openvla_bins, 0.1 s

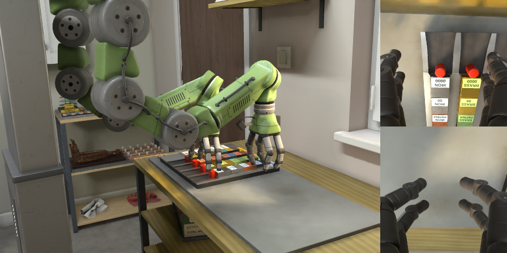R 219 106 1162, 4 97 22, -42 -19 89, 46, tips 19 -31 147, 18 31 147, -18 31 147, -18 -31 147. L 47 114 1308, -6 98 18, -42 -19 89, 123, tips 18 70 149, 18 -69 150, -18 -70 149, -18 69 150. Base. Camera 498, -4 -97 -23

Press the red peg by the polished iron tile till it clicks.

128 128 128 128 128 128 93 128 128 128 128 128 128 128 128 128 128 128 128 114 119 134 130 129 124 255 128 128 128 128 128 128 128 128 128 128 127 129 128 128 128
